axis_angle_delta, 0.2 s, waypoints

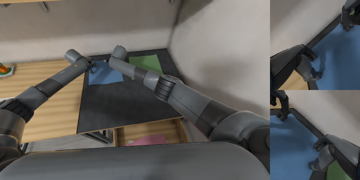R 711 95 819, 0 0 -100, 98 18 0, 49, tips 16 14 123, 27 79 125, 6 80 125, -13 40 67. L 692 293 820, 0 0 -100, -100 -2 0, 49, tips 16 -14 124, 27 -79 124, 6 -80 125, -13 -40 67. Base. Head -3 57. Camera 120 -3 1389, 54 -3 -84, -5 -100 0

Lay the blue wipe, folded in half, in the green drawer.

right position: 0.0 0.0 -0.1; gripper: 4.9; thumb: 0.0 0.0 0.0; index: 0.0 0.0 0.0; middle: 0.0 0.0 0.0; ring: 0.0 0.0 0.1
left position: 0.0 0.0 -0.1; gripper: 4.9; thumb: 0.0 0.0 0.0; index: 0.0 0.0 0.0; middle: 0.0 0.0 0.0; ring: 0.0 0.0 0.0
base: 0.0 0.0 0.0
